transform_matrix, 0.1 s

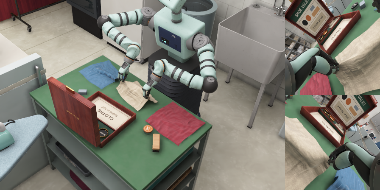R 491 -48 870, 0 0 -100, 100 -2 0, 0, tips 14 38 101, 18 50 105, 3 47 104. L 495 155 870, 0 1 -100, -100 2 0, 0, tips 14 -31 104, 20 -41 105, 4 -45 105. Base. Camera 1519 1047 2100, -55 -50 -67, -70 72 4
right matrix: 0.016 1.000 -0.003 0.491 1.000 -0.016 -0.002 -0.048 -0.002 -0.003 -1.000 0.870; gripper: 0.000; thumb: 0.014 0.038 0.101; index: 0.018 0.050 0.105; middle: 0.003 0.047 0.104
left matrix: -0.020 -1.000 0.000 0.495 -1.000 0.020 0.006 0.155 -0.006 0.000 -1.000 0.870; gripper: 0.000; thumb: 0.014 -0.031 0.104; index: 0.020 -0.041 0.105; middle: 0.004 -0.045 0.105
base: 0.000 0.000 0.000

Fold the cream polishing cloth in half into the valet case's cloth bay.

right matrix: 0.016 1.000 -0.004 0.491 1.000 -0.016 -0.002 -0.048 -0.002 -0.004 -1.000 0.870; gripper: 0.044; thumb: 0.013 0.008 0.104; index: 0.018 0.071 0.106; middle: 0.003 0.069 0.106
left matrix: -0.020 -1.000 0.000 0.495 -1.000 0.020 0.006 0.155 -0.006 0.000 -1.000 0.869; thumb: 0.014 -0.048 0.098; index: 0.016 -0.030 0.100; middle: 0.004 -0.040 0.102
